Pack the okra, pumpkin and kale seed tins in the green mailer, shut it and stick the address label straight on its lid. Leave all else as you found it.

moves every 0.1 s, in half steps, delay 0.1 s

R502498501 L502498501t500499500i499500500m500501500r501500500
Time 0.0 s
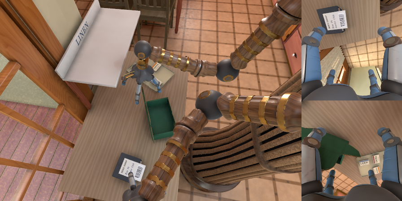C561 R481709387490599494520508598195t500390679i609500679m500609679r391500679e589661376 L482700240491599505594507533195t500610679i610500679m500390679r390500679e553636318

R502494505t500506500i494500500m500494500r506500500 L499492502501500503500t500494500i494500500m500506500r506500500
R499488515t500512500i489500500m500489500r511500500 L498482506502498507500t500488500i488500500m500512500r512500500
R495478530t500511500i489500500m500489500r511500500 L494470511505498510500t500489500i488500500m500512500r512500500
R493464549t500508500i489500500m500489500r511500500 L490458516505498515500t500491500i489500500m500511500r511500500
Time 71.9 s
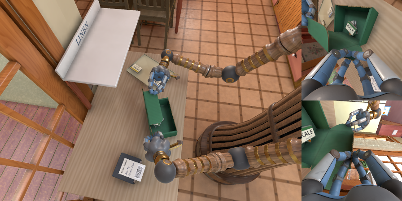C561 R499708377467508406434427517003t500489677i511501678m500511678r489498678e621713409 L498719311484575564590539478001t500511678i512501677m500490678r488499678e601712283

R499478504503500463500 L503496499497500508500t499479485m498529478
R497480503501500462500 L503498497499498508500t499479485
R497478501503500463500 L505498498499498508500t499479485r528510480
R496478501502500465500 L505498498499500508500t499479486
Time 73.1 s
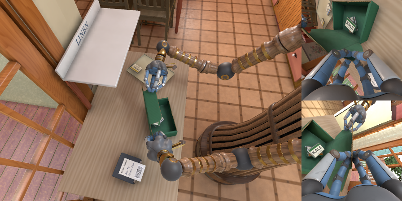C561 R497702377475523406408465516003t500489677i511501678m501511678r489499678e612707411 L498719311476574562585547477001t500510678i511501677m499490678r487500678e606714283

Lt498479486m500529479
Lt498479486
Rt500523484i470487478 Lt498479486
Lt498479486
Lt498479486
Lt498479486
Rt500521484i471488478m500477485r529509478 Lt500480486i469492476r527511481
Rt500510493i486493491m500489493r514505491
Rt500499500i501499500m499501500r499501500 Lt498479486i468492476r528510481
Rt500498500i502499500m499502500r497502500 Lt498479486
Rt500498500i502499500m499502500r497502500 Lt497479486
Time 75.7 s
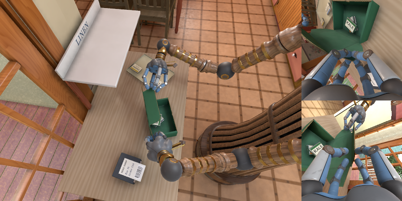C561 R498701381475523406408465516036t500472679i528500679m500528679r472500679e612707413 L498719311476575562585547477001t500511678i511501677m498490678r487500679e606714283

R496496552506510479500 Lt496479486i469493476
R485502541508516471500 Lt496479486
R479506524509518469500 Lt496479486
R477508517509518469500 Lt496479486
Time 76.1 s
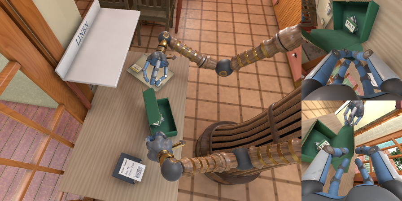C561 R497700392471530409405478522036t500472679i528500679m500528679r472500679e611705416 L498719311476575562585547477001t500511678i511501677m498490678r487500679e606714283

R476508515509518469500 Lt496479486
R477510515509518469500 Lt496479486
R477510515509518469500 Lt496479486m503529479
R477508517509520469500 Lt496479486
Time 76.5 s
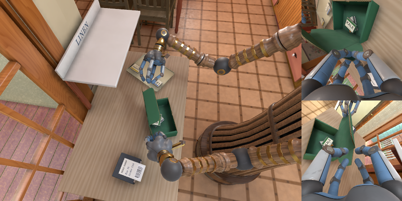C561 R491704396469543415406499534036t500472679i528500679m500528679r472500679e607703418 L498719311476575562585547477001t500511678i511501677m498490678r487500679e606714283

R477508517511520470500 Lt496479486
R476508515511518470500 Lt496479486r528509481
R476508515509518469500 Lt496479486
R476508515509518469500 Lt496479486
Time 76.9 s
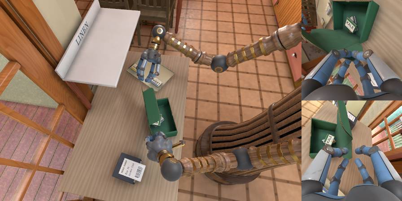C561 R486706400469556423414518548036t500472679i528500679m500528679r472500679e601698419 L498719311476575562585547477001t500511678i511501677m499490678r487500678e606714283

R477510515509518469500 Lt496479486
R480508514509516476500 Lt496479486
R486504510507512481500 Lt496479486
R494500504504506489500 Lt496479486
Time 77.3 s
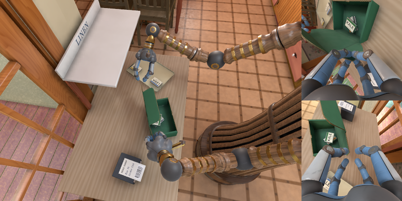C561 R480709404473567431427533560036t500472679i528500679m500528679r472500679e594691420 L498719311476575562585547477001t500511678i511501677m499490678r487500678e606714283

R499498502 Lt495479486
Lt495479486
Lt495479486
Lt495479486
Lt495479486m504528480
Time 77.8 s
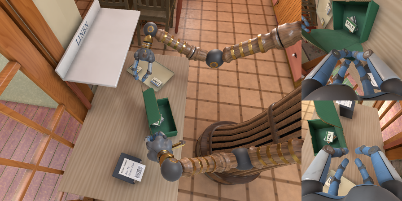C561 R479710405475569432430535562036t500472679i528500679m500528679r472500679e592689421 L498719311476575562585547477001t500511678i511501677m499490678r487500678e606714283

Lt495479486i469494476
R503500497 Lt495479486
Lt495479486
Lt495479486
Lt495479486
Lt495479486
R501498498t500503500i496500500m500496500r504500500 Lt495479486
R503504492501500498500t500505500i495500500m500494500r506500500 Lt495479486
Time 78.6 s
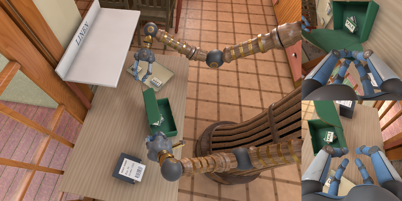C561 R479710404475569432430535562036t500472679i528500679m500528679r472500679e592690421 L498719311476575562585547477001t500511678i511501677m499489678r487500678e606714283

R504510482502498494500t500505500i495500500 Lt495479486
R506518472502494490500t500505500i494500500m500494500r506500500 Lt495479485m505528479
R507524464502490488500t500505500i494500500m500494500r506500500 Lt495479485
R507526464503488486500t500505500i494500500m500494500r506500500 Lt495479486
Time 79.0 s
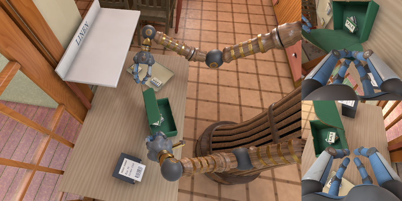C561 R480713400481571432430539560023t500479679i522500679m500521680r479500680e591689420 L498719311476575562585547477001t500511678i511501677m499489678r487500678e606714283

R507524469503490486500t500505500i494500499m500493499r507500499 Lt495479486
R506518477502492490500t500505500i494500499m500493499r507500499 Lt494479486
R506512483502494494500t500500499i494500500m500499499r506500499 Lt494479486
R504506489t500498500i495500500r505500500 Lt494479486
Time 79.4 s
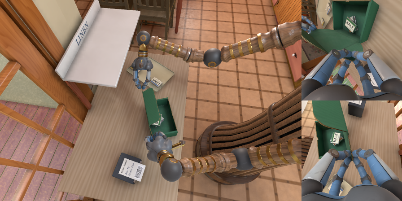C561 R481718394492573432430544556011t500485679i515500679m501515680r486500679e587684418 L498719311476575562585547477002t500511678i511501677m499489678r487500678e606714283

R505504493t500504498i494500496m498492496r506500497 Lt494479486r528508481
Rt500513493i483499488m498480489r516500489 Lt494479486
Rt500521488i473499480m498470481r526500480 L502498501t494479486
Rt500521487i471499479m498469479r529501479 Lt494479486
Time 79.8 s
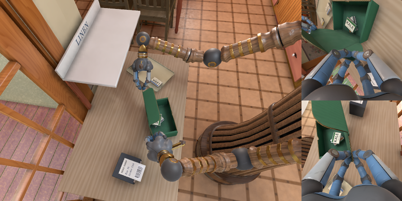C561 R481719393493574433430544556007t500486677i512500678m502513678r489500678e587684418 L498719311476575562585547477001t500511678i511501677m499489678r487500678e606714283

Rr528501480 Lt494479486
Rt500519488 Lt494479486
Lt494479486
L504498501t494479486
R507498498500506500500 L508498503502494501500t494479486m505528480
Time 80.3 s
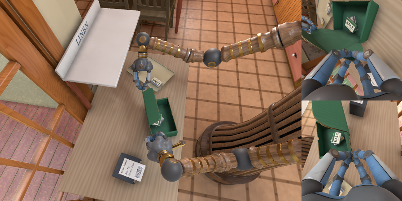C561 R481719393494574433430544555005t500487677i512500677m502512678r490499677e587684418 L498719311476575562585547477001t500511678i511501677m499489678r487500678e606714283

R513498498498514499500 L513500505502484501500t494479486
R524498498497524501500 L521500507499474502500t494479485
R532500499497530501500 L526498511499468504500t494479486r527508482
R537500498497534501500 L529498515501464504500t494479486
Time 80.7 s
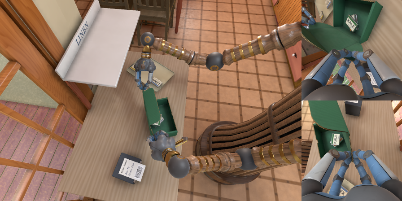C561 R484719393485574434437545564005t500488677i512500677m502512678r490500677e592690416 L500719311467575558587547489001t500511678i511501677m499490678r487500678e613717283

R534500493497536503500i472498479m497471480r527502480 L528500516502462505500t494479486
R533502491497536503500 L526502518502462505500t494479485i468494475r527508481
R532502488497534503500 L525502520500462506500t494479485
R533502486495534502500 L523502523502464507500t494479485
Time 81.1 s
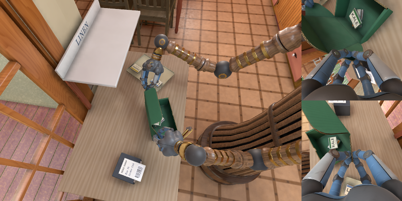C561 R490720393467572440456545578005t500488677i511501677m502512678r490500677e607704411 L505720314450573546585550514001t500511678i511501677m499489678r487500678e628722283

R533504484495536502500 L523502525502464507500t494479486r527508482
R530504481495536502500 L521502525502464507500t494479486m506528480
R528504480495534502500i472497480m498472481r528503480 L520502526504464508500t494479486
R527504478496534505500 L518504528504462508500t494479486
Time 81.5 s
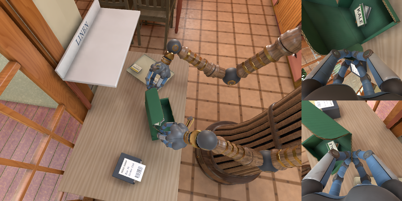C561 R496720390450570449477547586004t500488677i511501677m501512677r490499677e622713405 L509720318436570530576554537002t500511678i511500677m498489678r487500678e641724281

R525504477496536505500 L515504529504462508500t494479486
R524504475494536504500 L513504530504464508500t494479486
R520504473494534504500i472495480m500473482r529504479 L511504529504464508500t494479486
R518504473494534506500 L511504529504464508500t494479485i469496475r527507482
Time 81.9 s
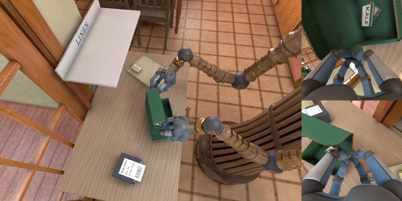C561 R500721387436567462500549587004t500488677i511501677m500511677r489499678e636719400 L512721323426566512560556558002t500511678i511500677m498489678r487501678e648725280

R518506473494536506500 L508504531504466508500t494479485m507528479
R518506473492536510500 L506506530503466510500t494479485
R520510475493530514500 L509510527503470516500t494479485r527506482
R527520484493516525500i472494479r529506478 L520520520499482525500t494479485m508528479
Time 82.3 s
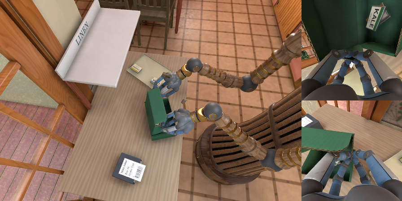C561 R503722383425562477520555581003t500488677i511501677m500511677r489498678e649723397 L513722328421561493539557572002t500511678i510500677m497489678r487501678e647725282

R532530494492504533500 L531528513494494534500t494479486
R534534500493500538500 L535534508493500538500t494479486m509529480
R532538499493498538500 L531536507492502540500t494479486i469497476
R529540498493498538500i472492479m501474483r529507478 L528538506492502540500t494479486
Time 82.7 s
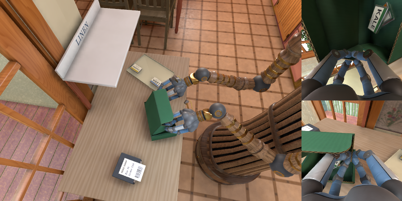C561 R509728382411541479510563577003t500488677i511501677m500511677r489498678e670725398 L518728330410541486519567572002t500511678i510500677m497489678r487501678e658725276

R525538501493498536500 L524538509493504536500t494479485r527505482
R519530500496498528500 L517530506494504528500t494479485
R512520502498500518500 L511520506495502519500t494479485i469498475m510529479
R506510500498500510500i472491479m502475483r530508478 L507510505t494479485
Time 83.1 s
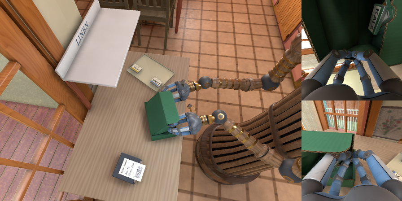C561 R513734383405519477495567574003t500488677i512501677m500511677r489498678e684724400 L522734330403518485503572569002t500511678i510500677m497489678r487501678e667724270

Lt494479485
R503500497 Lt494479485
Lt494479486
Rt500513492i479496486m501482489r522504485 Lt494479485r527504482
Rt500504498i494498496m500494497r507502496 Lt494479485i469499475
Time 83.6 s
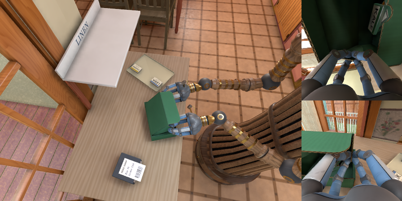C561 R513735383404516477494567574003t500488677i512501677m500511677r489498678e685724401 L523735330402516485502573569002t500511678i510500676m497489678r487501678e667724269

Rt500499500i501500500m500501500r499500500 Lt494479485m511529479
Rt500499500i501500500m500501500r499500500 Lt494479485
Rt500499499i501499499m500501499r498501499 Lt494479486
Rt500498499i501499499m500502499r498501499 Lt494479486
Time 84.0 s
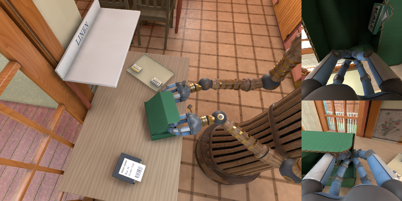C561 R513735383404516477493567574008t500485678i514502678m501513678r487497678e685724401 L523735331402516485502573569002t500511678i510500676m497489678r487501678e667724269

Rt500494500i506499500m499508500r492501500 Lt494479486
Rt500488501i514498501m499516501r484502501 Lt494479486r526503483
Rt500483501i522497501m499520501r480502501 Lt494479486
Rt500481501i528496500m500520501r480501501 Lt494479486r527504482
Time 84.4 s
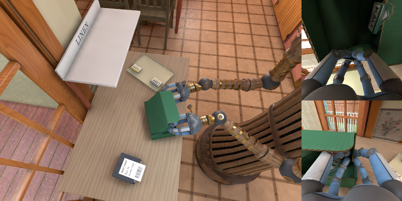C561 R513735383404516477493567574027t500476678i523502678m500523678r477499678e685724401 L523735331402516486502573569002t500511678i510500677m498489678r487500678e667724269

Rt500481501i530496499m500518501r482500501 Lt494479486i468499475
Rt500485501i519499500m499516501r485500501 Lt494479486
Rt500491500i505501501m500509500r488501500 Lt494479486
Rt500495499i496501501m500504500r489502500 Lt494479486r527503482
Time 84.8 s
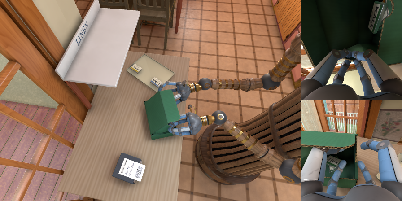C561 R513735383404516477493567574071t500454679i553499678m500545679r460499678e685724401 L523735331402516486502573569002t500511678i510501677m498489678r487500678e667724269

Rr490502501 Lt494479486m511529479
Rt500498500r489502501 Lt494479486
R505504498t500500501r492502501 Lt494479486
R513504500502498494500t500501500i498501500m500497499r499502500 Lt494479486i468499475
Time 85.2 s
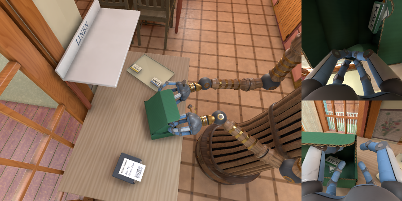C561 R513734383404516477494567574076t500451678i548499678m500547679r456498678e685724401 L523735331402516486502573569002t500511678i510500677m498489678r487500678e667724269

R524504504502496488500t500505499i493501499m500492498r505502499 Lt494479486r526503483
R538502512505494481500t500508497i489500497m500488496r510502497 Lt494479486
R549496518506492472500t500500501i501500501m500503501r496502502 Lt494479486
R553486517505494468500t500497501 Lt494479486
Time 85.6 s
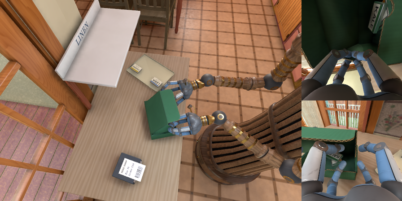C561 R519736385408528474499566575062t500457677i540500677m500538676r462500676e688724401 L523735331402516486502573569002t500511678i510501677m498489678r487500678e667724269

R553478513506494466500 Lt494479486
R551468506508496467500 Lt494479486
R549458501510498467500 Lt494479486
R544448495510500465500i501500500r499499500 Lt494479486i468500475
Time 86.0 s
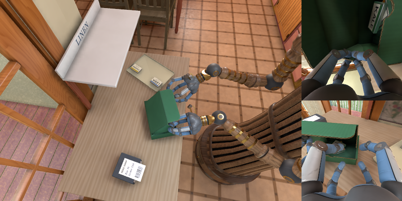C561 R531731387418551473512561578074t500453679i546500679m500546679r453501679e689724400 L523735331402516486502573569002t500511678i510501677m498489678r487500678e667724269

R537440486510502465500 Lt494479486
R521430471511504470500 L501498496t494479486
R504422459509506476500 L502498494502500501500t494479486
R489422447505506481500 L501500492t494479486
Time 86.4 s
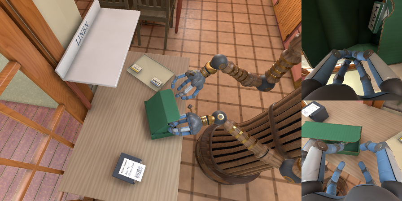C561 R538718383432570479526551582074t500453679i547500679m500547679r453500679e677725399 L523735331402516486502573569002t500511678i510501677m498489678r487500678e667724269

R481428442503508486500 L503500492501498503500t494479486m511529479
R476440438503508491500 L502498494t494479486
R474456435503506492500 L502498494502498501500t494479486i468499474
R476476438502504494500 Lt494479486
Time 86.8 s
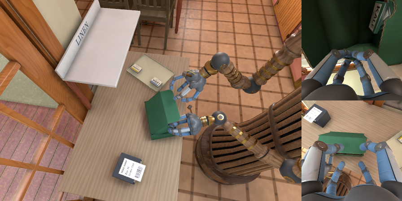C561 R533705371437577485536546581074t500453679i547500679m500547679r453500679e654724395 L523735330402516485501572570002t500511678i511501677m499489678r487500678e668724269

R477494441501504496500 Lt494479486
R478506443501504498500 L503498499t494479486
R479512448501504498500 Lt494479486
R480514450 Lt494479486
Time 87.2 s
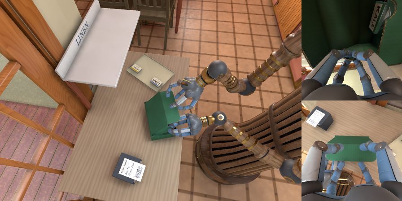C561 R528705358439579488540543581074t500453679i547500679m500547679r453500679e643721390 L523735329402516485501571570002t500511678i511501677m499489678r487500678e668724269

R483514453498502499500 Lt494479486
R487510466 Lt494479486m511529479
R494504476499502502500 Lt494479486
R499502491 Lt494479486
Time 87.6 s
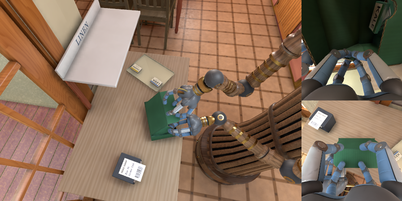C561 R524707349440579489542543580074t500453679i547500679m500547679r453500679e639720387 L523735329402516485501571570002t500511678i511501677m499489678r487500678e668724269

R501500498 Lt494479486
Lt494479485
Rr500501499 Lt494479485
Lt494479486m512528479
Lt494479486
Lt494479486
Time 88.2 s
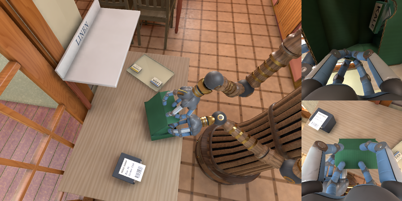C561 R523708348439579489542544580074t500453679i547500679m500547679r453500678e639720387 L523735329402516485501571570002t500511678i511501677m499489678r487500678e668724269

R503498503r500500501 Lt494479486
Lt494479486
Lt494479486
Lt494479486r525502484
Lt495480487i469500476m509528480r524502485
Lt497490494i484500490m504514492r512501493
Lt500501500i499500500m501500500r501500500
Li501500500m500499500r499500500
Lt500501499i501500499m501499499r499500499
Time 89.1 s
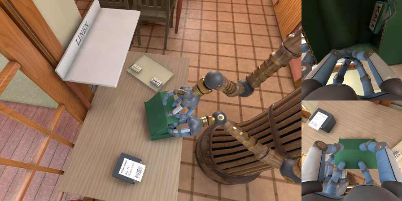C561 R523708349439579489542544580074t500453679i547500679m500547679r453500679e639720387 L523734329402516485500571570006t500513678i512501678m498488679r486500679e668724269

Lt500501499i501499499m501498499r499500499
Lt500503499i503499499m501497499r497501499
Lt500508500i507499500m502491500r493501500
Lt500509501i509499502m502490501r491501501
Rr499500500 Lt500506501i506499502m501494501r495500501
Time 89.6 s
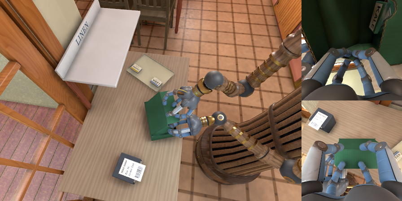C561 R523708349439579489542544580074t500453679i547500679m500547679r453500679e639720387 L523735329402516485500571570013t500517677i515501677m499484678r483500678e668724269

Lt500501501
hold
hold
L508498501499500502500
L518498502499502504500
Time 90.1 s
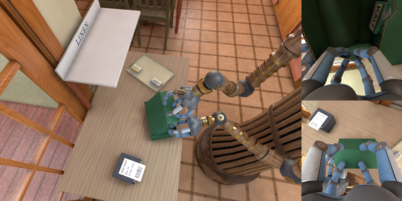C561 R523708349439579489542544580074t500453679i547500679m500547679r453500679e639720387 L523735329402516485500571570024t500522679i521500678m500478679r478500679e668724269

L537496505496504505500
L554496504496506505500
L557494495500510500500
L552492479503516491500
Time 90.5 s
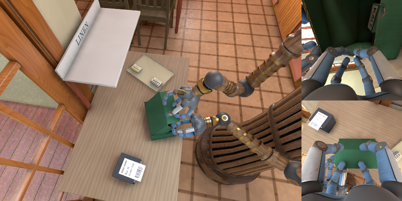C561 R523708349439579489542544580074t500453679i547500679m500547679r453500679e639720387 L530734330402513487500573569024t500522679i521500678m500478679r478500679e673723265

L538490465509520482500e555476441
L522490457513522477500e544476443
L510490459515520476500e526480446
L503492461513518475500e505484444
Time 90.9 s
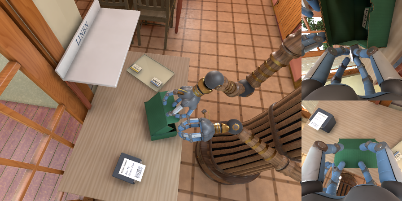C561 R524707348439579489542544580074t500453679i547500679m500547679r453500679e639720387 L538733324403525502519567572024t500522679i521500678m500478678r478500679e684718253

L495492466513518475500
L487492472513518477500
L477494477513516477500
L457496483515516476500
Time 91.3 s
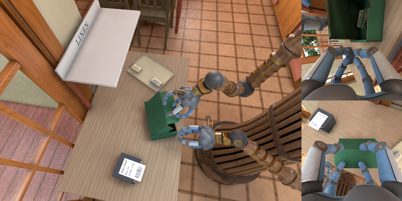C561 R523708348439579489542544580074t500453679i547500679m500547679r453500679e639720387 L537732316411541519540554574024t500522679i521500678m500478678r478500679e683715242

L443496488515516476500
L433496491515514476500e418522521
L426496493516514474500e411528547
L432496493513514475500
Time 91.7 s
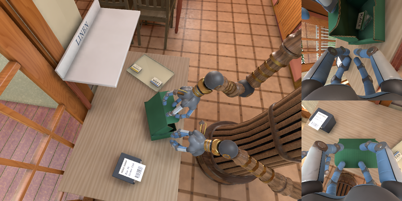C561 R523708348439579489542544580074t500453679i547500679m500547679r453500679e639720387 L525732313423554534557537573024t500522679i521500678m500478678r478500679e669718242

L447496494511510481500
L455496494510508484500
L458496493509508486500
L461496497507506488500
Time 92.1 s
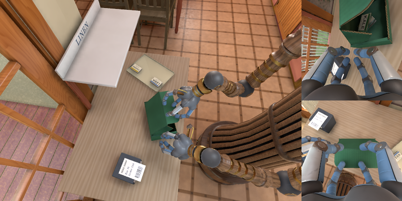C561 R523708348439579489542544580074t500453679i547500679m500547679r453500679e639720387 L512732312436562546569520570024t500522679i521500678m500478678r478500679e653724259

L465500498507506488500
L467500499507506488500
L467498497505506487500
L463498497505506487500
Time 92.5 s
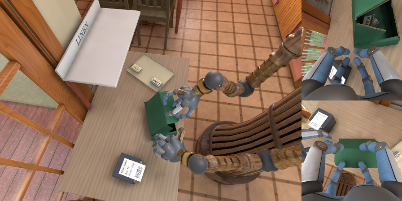C561 R523708348439579489542544580074t500453679i547500679m500547679r453500679e639720387 L504732311445564553574509566024t500522679i521500678m500478678r478500679e640724285

L456498499506506483500
L451498499507508481500
L447502506507508481500
L444514526504506478500e402452524
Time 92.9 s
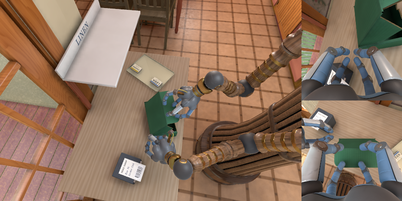C561 R523708349439579489542544580074t500453679i547500679m500547679r453500679e639720387 L494732311456567560579496562024t500522679i521500678m500478678r478500679e618716304

L444524548499506474500
L456530563494504476500
L468534571490500480500
L473536575488500481500
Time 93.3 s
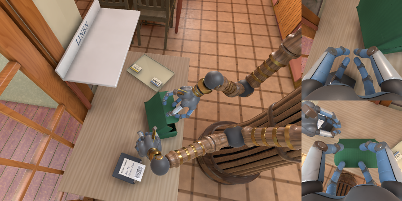C561 R523708348439579489542544580074t500453679i547500679m500547679r453500679e639720387 L483738320472572563580481557024t500522679i521500678m500478678r478500679e600706310

L475536576489500483500
L473536575489500483500
L477536570490500481500
L487530559492500487500
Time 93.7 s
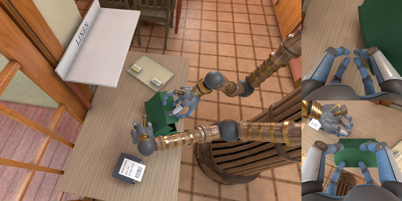C561 R523708349439579489542544580074t500453679i547500679m500547679r453500679e639720387 L477747336484580557577474558024t500522679i521500678m500478678r478500679e591698315

L500524547495500492500
L511516529
L514508516
L511504506
